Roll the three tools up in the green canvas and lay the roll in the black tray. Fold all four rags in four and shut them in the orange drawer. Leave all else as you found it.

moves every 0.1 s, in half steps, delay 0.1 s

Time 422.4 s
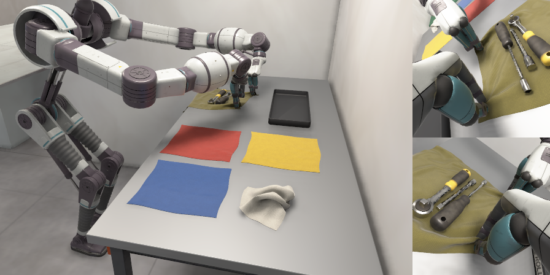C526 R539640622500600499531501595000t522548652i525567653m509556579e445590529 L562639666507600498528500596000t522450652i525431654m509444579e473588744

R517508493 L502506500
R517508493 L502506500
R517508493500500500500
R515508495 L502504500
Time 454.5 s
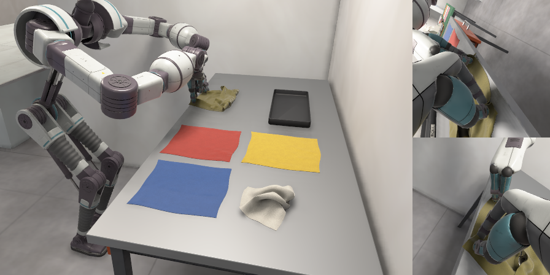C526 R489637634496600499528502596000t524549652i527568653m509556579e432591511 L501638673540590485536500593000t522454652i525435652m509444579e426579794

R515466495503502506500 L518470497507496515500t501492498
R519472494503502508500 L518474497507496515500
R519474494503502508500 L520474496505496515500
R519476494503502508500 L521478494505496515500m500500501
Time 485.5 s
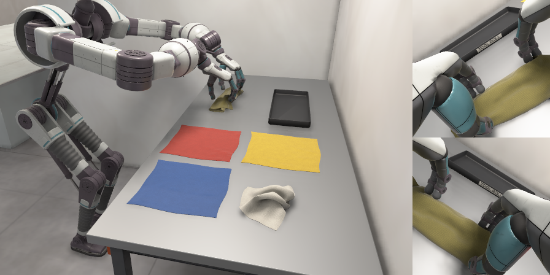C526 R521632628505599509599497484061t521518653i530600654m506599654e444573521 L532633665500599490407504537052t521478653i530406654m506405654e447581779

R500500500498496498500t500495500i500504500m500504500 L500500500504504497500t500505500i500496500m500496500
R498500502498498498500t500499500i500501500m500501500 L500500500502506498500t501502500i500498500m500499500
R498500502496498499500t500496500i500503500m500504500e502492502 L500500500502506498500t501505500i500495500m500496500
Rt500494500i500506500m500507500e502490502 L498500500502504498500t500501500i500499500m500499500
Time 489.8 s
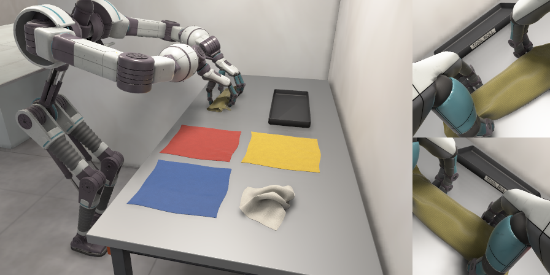C526 R520639628505600506599496488068t521513653i530603655m506600654e444576522 L531640665502600492409505542058t522481653i530402655m506402655e447582779

Rt501518498i500489499 Lt500489499i500507499m500503499
Rt501519498i500488499m500498500 Lt501483498i500510499m500505499
Rt501519498 Lt501483498i500511499m500505499
Rt501519498i500487499m500498499
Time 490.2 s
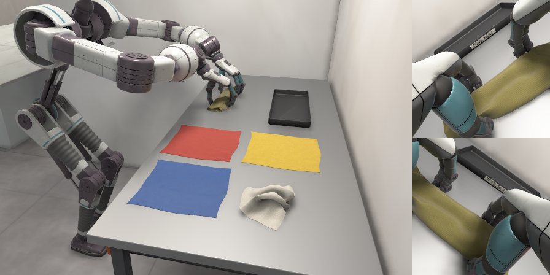C526 R520639628505600506599496488065t521515653i530603655m506598654e444576522 L531640665502600492409505542055t521479653i530403654m506404654e447582779

Lt501483497m500505499
Rt501520498 Lt501482497i500512498
Rm500498500
hold
Lm500505499
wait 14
R504504499 L502502500
R504500499 L502498500
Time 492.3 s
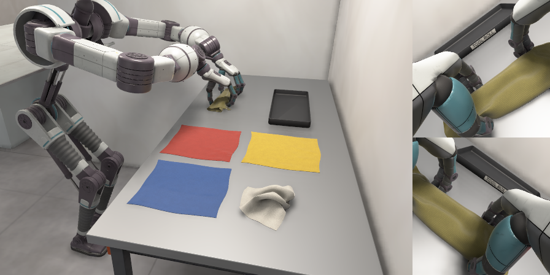C526 R520639628505600506599496487065t521515653i530603655m506597654e444576522 L531640665502600492409505542054t521478653i530404654m506404654e447582779

R504496499 L502494500
R502492500e499490496 L502492500
R502490500e499490496 L502492500t501483497m500504500
R502490502e499492496 L502496500t501485498i500508500m500505500
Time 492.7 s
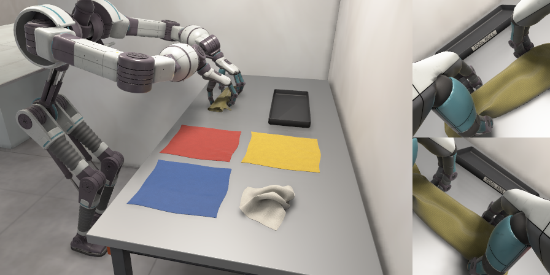C526 R521638628505600505599496487065t521515653i530604655m506597654e444575522 L532638665503600492409506542046t521474653i530409654m506407653e447581779

R502490502i500485499e500492498 L502496500t502487498i500506500m500505500
R500490502 L502492500t502489498i500506500m500505500
R500488500m500497500 L502490500t502489498i500506499m500506499
R500488500 L500490498t502491498m500505499
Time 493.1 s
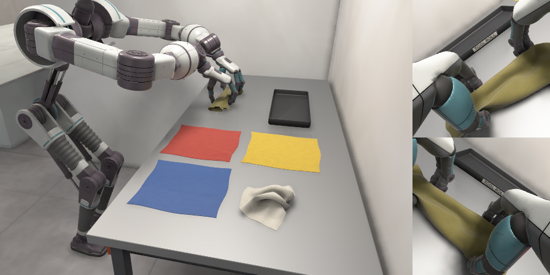C526 R521636628506600505599495487062t521518653i530604655m506597654e444573522 L532636665502600492409505542031t521465652i530416654m506411654e447581779

R502488500t501512499i500488500m500499500 L500488498t501495499i500504499m500503500
R502490500t501507499i500492500m500501500 L500488500t501498500i500502500
R500492500t501506500 Lt500501501i500499501m500500501
Lt500503501
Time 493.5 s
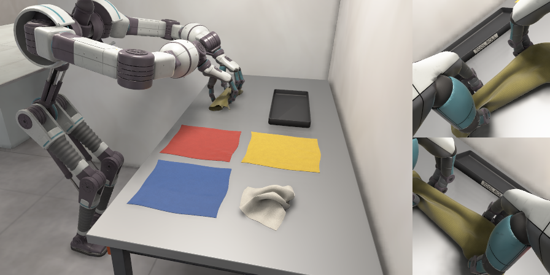C526 R521634628506600505599495487061t521518653i530603655m505596654e445572522 L532634665502600492409505542023t522461651i530419653m506416653e447580779

Rt501507499
R500500500t500507499i500495500m500497500 Lt500502501m500501500
Rt500507499i500495499m500496500 Lt500502501
Rt500507499i500495499 Li500499500
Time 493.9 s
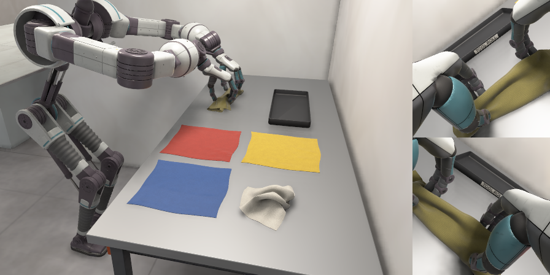C526 R521633628506600505599495488050t522525653i530595655m505596654e444572522 L532634665502600492409505542027t522463652i530417654m506415654e447580779

Rt500508499i500494499m500496499
Rt501508499i500494500m500496500
Rt501505500i500496500 Lt500505500i500497500m500498500
Rt501502500 Lt500506500i500497500m500497500
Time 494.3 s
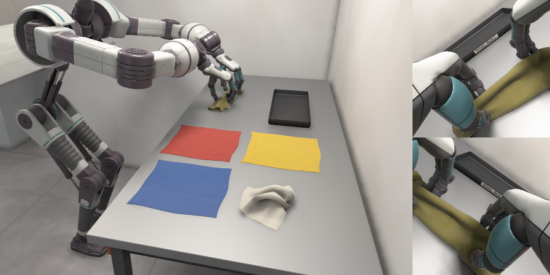C526 R521633628506600505599495488039t521531652i530590654m506591654e445572522 L532634665502600492409505542028t521465653i530416654m506416654e447580779

Rm500498500
Rt500501500 Lt500503500
Rt501500500i500498500m500499500
hold
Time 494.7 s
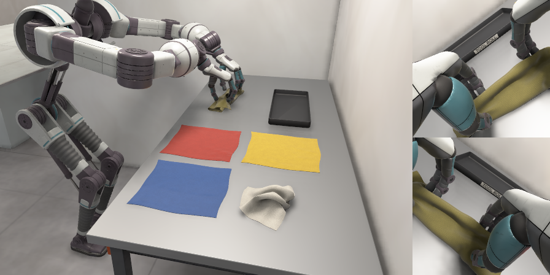C526 R521633628506600505599495488038t521531653i530590654m506589654e444572522 L532634665502600492409505542037t521471653i530413654m506413654e447580779

hold
Rt500500501i500499500
hold
hold
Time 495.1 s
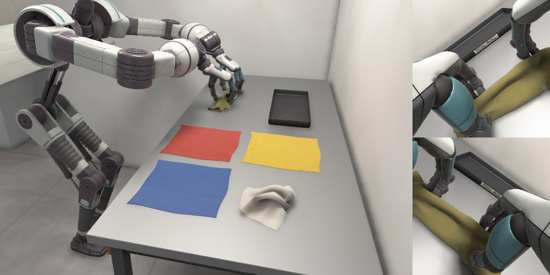C526 R521633628506600505599495488040t522529653i530590654m506589654e444572522 L532634665502600492409505542037t521471653i530413654m506413654e447580779

R500502500t500501499
Rt500502499i500498500
hold
hold
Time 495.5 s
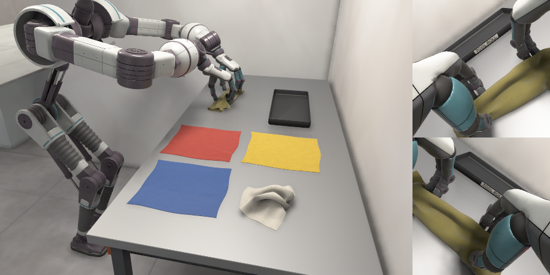C526 R521633628506600505599495488040t521529653i530590655m506589654e444572522 L532634665502600492409505542037t521471653i530413654m506413654e447580779

Rt500501500
hold
hold
hold
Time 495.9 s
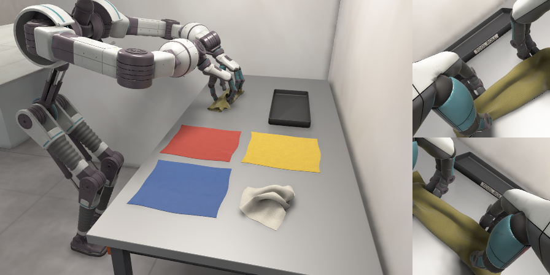C526 R521633628506600505599495488040t521529653i530589655m506588654e444572522 L532634665502600492409505542037t521471653i530413654m506413654e447580779

R500504500t500501500i500499500
R498504500502500500500t500499500i499500500
Rt500495500i500503500m500504500
R498502500502500502500t500498500i500501500m500502500
R500502500502500502500t500495500i500504500m500505500
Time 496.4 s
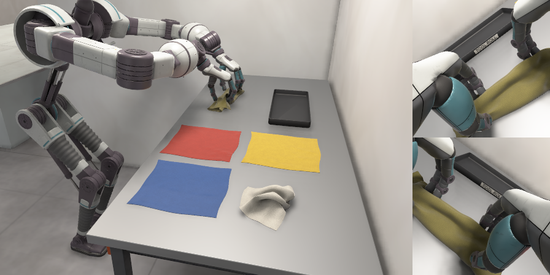C526 R521633628507600506599494488042t521527653i530590655m505589654e444572521 L532634665502600492409505542037t521471653i530413654m506413654e447580779

R500500502t500498500i500502500m500501500
R498500502502500500500t500495500i500505500m500504500
Rt500499500i500503500m500501500
R500500500504500499500t500496500i500504500m500504500
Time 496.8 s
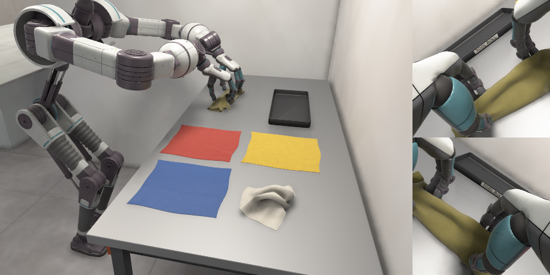C526 R521633628506600507599495488050t521523653i530594655m505593654e444573521 L532634665502600492409505542037t521471653i530413654m506413654e447580779

Rt500499500i500501500m500501500
R500500500t500495500i500503500m500504500
R500498502502500500500t500498500i500501500m500501500
Rt501496500i500504500m500504500
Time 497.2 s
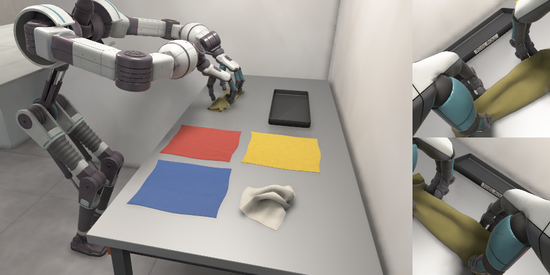C526 R521633628507599509599495488056t521520653i530597655m505596654e443573520 L532634665502600492409505542037t521471653i530413654m506413654e447580779

R500500502502498500500t501499500i500501500m500501500
R501502506506498499500t500496500i500504500m500504500
R504502511508498499500t500499500i500501500m500501500 L500498498
R506500519510498498500t500496500i500504500m500504500e503506506
